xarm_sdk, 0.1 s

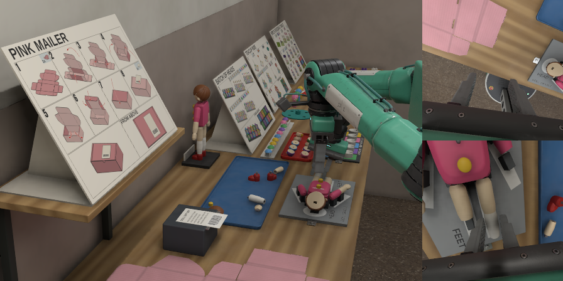R 400 -126 54, 22 -6 -97, 96 -17 23, 24. L 436 294 256, -1 0 -100, 1 -100 0, 54. Base. Camera 538 1589 773, 11 -93 -34, -99 -12 1
right.set_servo_cartesian([400.0, -125.6, 53.7, 166.9, 1.2, 79.5])
right.set_gripper_position(187)
left.set_servo_cartesian([435.9, 294.4, 256.4, 179.9, 0.3, 0.6])
left.set_gripper_position(414)
base.move(0.0, 0.0, 0.0)

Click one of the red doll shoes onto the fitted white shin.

right.set_servo_cartesian([415.1, -130.6, 75.1, 167.1, -4.0, 76.5])
left.set_servo_cartesian([435.9, 295.0, 256.2, 179.9, 0.3, 0.6])
